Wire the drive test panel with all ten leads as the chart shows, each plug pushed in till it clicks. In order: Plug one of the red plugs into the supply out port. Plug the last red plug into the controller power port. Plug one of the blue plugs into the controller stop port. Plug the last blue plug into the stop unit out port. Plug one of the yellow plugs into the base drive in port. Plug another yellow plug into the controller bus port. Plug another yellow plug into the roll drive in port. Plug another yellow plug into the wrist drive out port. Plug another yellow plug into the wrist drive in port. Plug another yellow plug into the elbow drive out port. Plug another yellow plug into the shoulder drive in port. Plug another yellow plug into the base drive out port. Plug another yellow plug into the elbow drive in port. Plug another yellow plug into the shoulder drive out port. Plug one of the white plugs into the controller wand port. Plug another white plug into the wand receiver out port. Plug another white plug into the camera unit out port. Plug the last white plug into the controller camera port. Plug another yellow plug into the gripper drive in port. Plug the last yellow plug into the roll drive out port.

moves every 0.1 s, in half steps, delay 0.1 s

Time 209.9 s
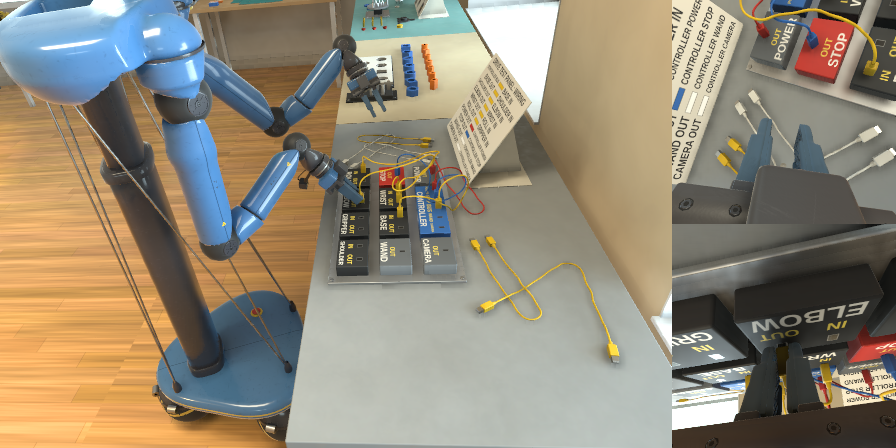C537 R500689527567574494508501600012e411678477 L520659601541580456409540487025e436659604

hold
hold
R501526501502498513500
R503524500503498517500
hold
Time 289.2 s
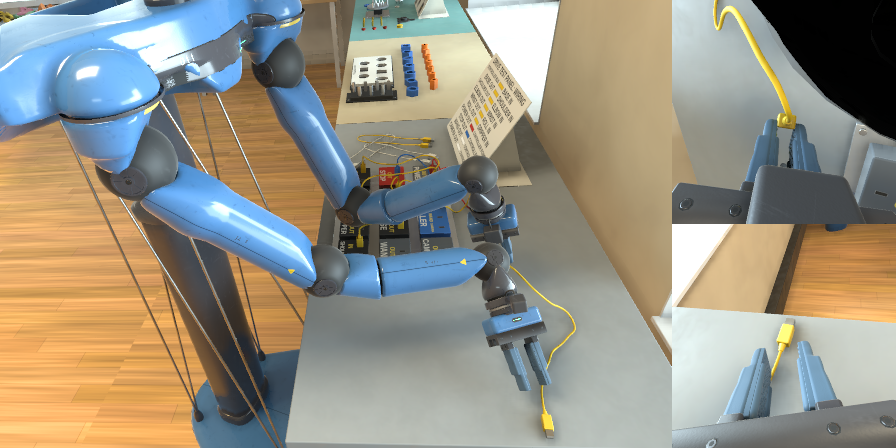C537 R571691372520558421403500476028e480647409 L576681445532595498408532524015e496663481

hold
R503502494501500501500
R505506483504502501500
R510512465509506503500
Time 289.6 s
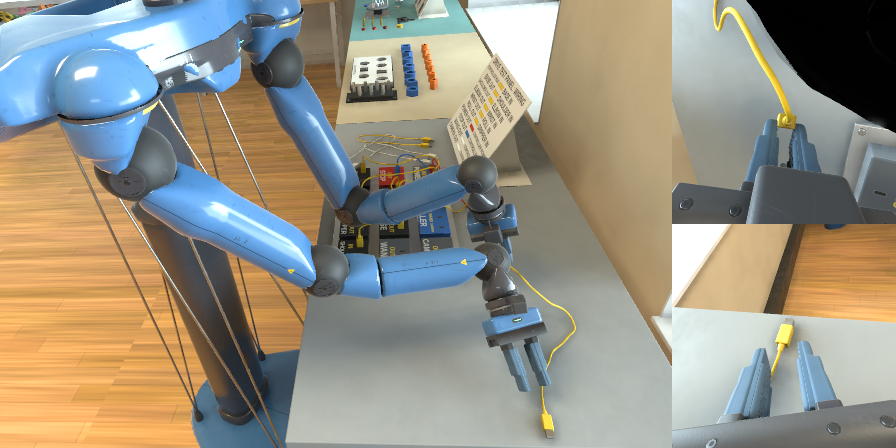C537 R571692372520559422403500476028e480647409 L576681445532595498408532524015e496663481

R512518450513510504500
R512524453513510504500
R510526465510506501500
R505522480
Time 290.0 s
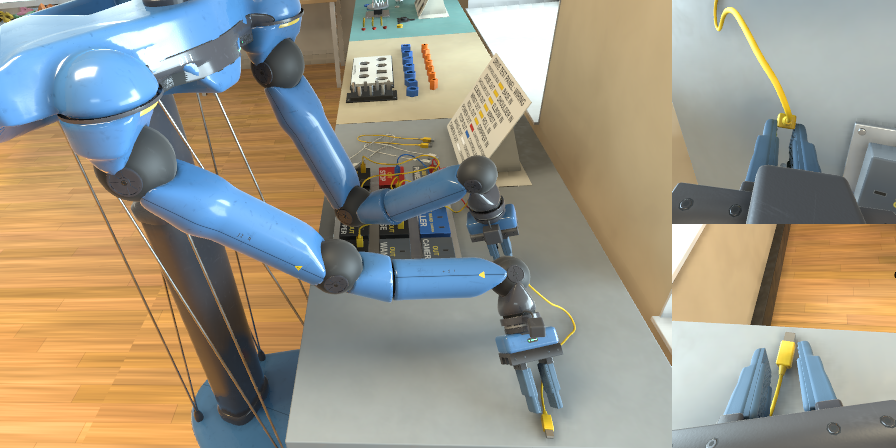C537 R573696362513565425402499482028e487640404 L576681445532595498408532524015e496663481

R500516492
R500506497500500500500
R500502500
hold
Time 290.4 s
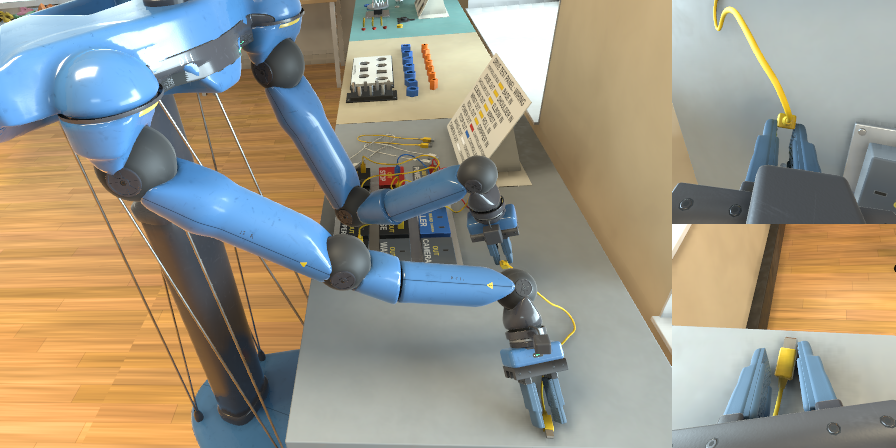C537 R574699359512567427401499483028e490636402 L576681445532595498408532524015e496663481

R500500500500500500472
hold
hold
hold
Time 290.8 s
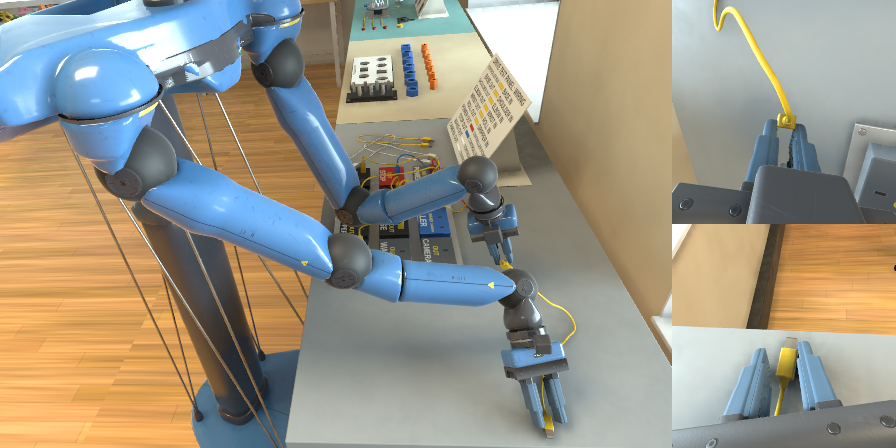C537 R574699359512567427401500483024e490636402 L576681445532595498408532524015e496663481

hold
hold
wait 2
R500480500 L499492501494502500500
R500454500503502500500 L499480504486502503500
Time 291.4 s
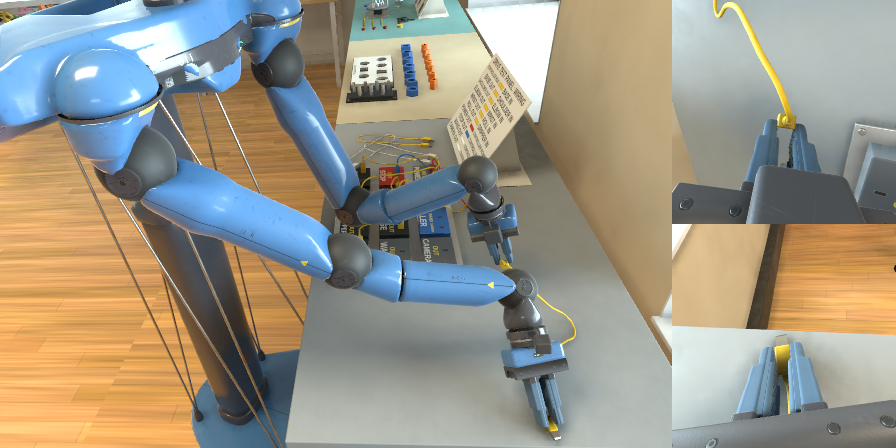C537 R574699359512567427401499483015e490636402 L576681445532595497408532524015e496663481

R493426501508506497500 L499452513469502506500
R486410500515512493500 L497424517451504510500
R473424502534522485500 L497406523439508511500
R462444502551532480500 L497396525435512506500
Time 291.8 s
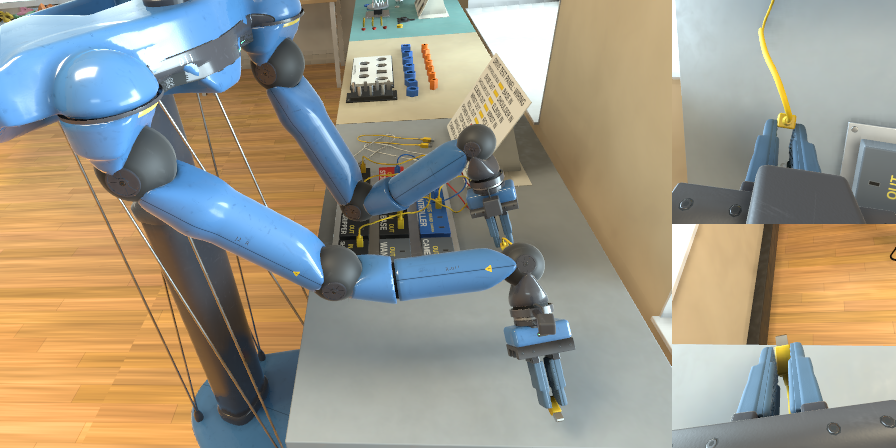C537 R572683360511574433401506490015e486641401 L576668448527592470407533517015e499662486

R455452501562538474500 L496398524439514502500
R452452501568538471500 L496412518450514499500
R451452502569534472500 L497442511467512499500
R449452503566528472500 L497470506484506499500
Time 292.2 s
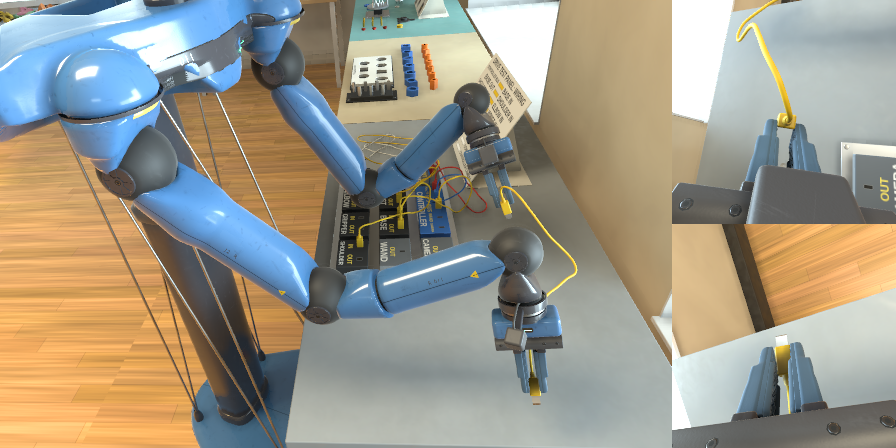C537 R562672360516594470406524524015e481646393 L575648453521572433408537512015e505661496

R449452503565524471500 L499488501493502499500
R451450502563518470500
R451450502560512470500
R449450503558506472500
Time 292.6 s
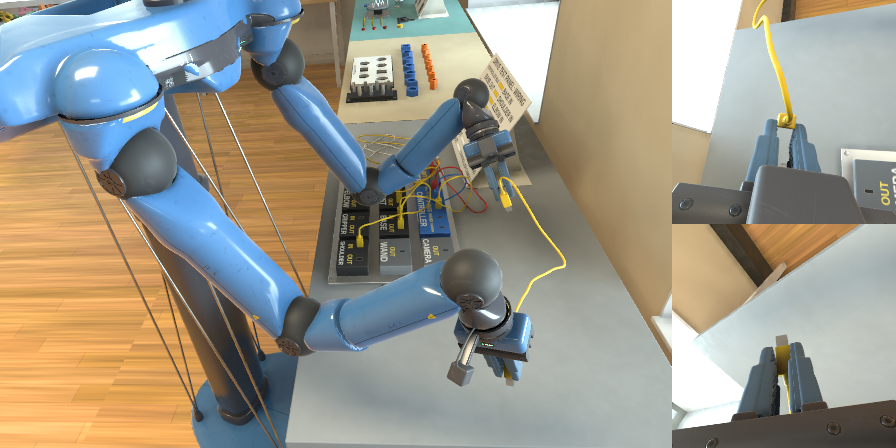C537 R551661361537592512418527550015e471652381 L575646453519568430408538512015e505660498

R451452505553500474500
R452452503548496474500
R456456502541494476500
R463462503532492478500
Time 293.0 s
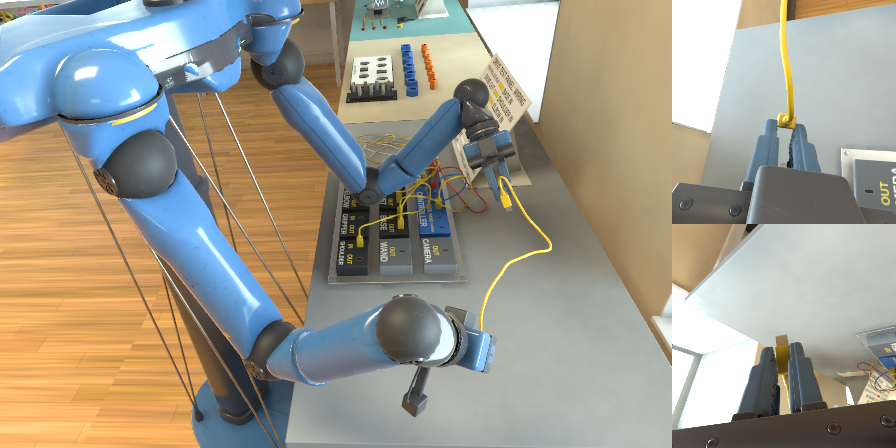C537 R540650362554572543422523559015e459657374 L575646453519568430408538512015e505660498

R476474502521492487500
R489486500510496493500
hold
hold
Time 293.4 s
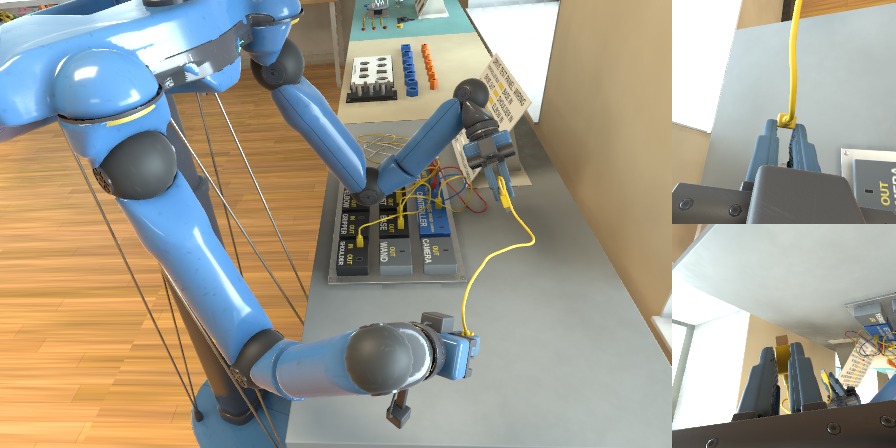C537 R535645362558561554422522558015e454659372 L575646453520568430408538512015e505660498

hold
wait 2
L500498500
hold
hold
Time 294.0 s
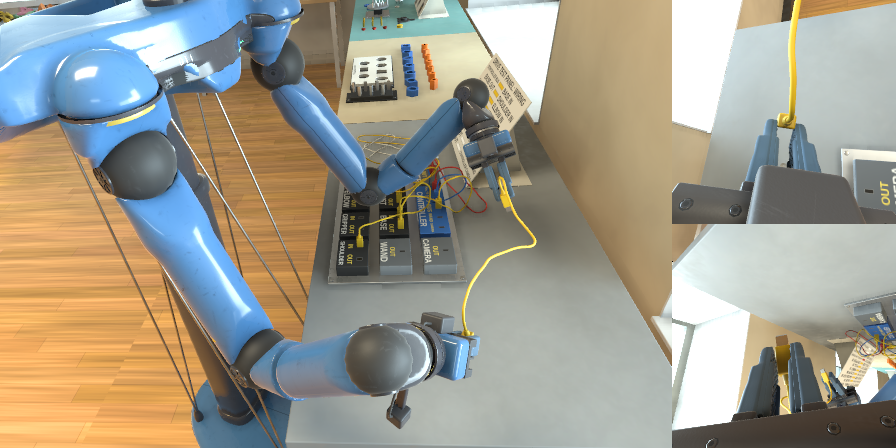C537 R535645362558561554422522558015e454659372 L575646453520568430408538512015e505660498

L499500499
hold
hold
L500498500
B495501502
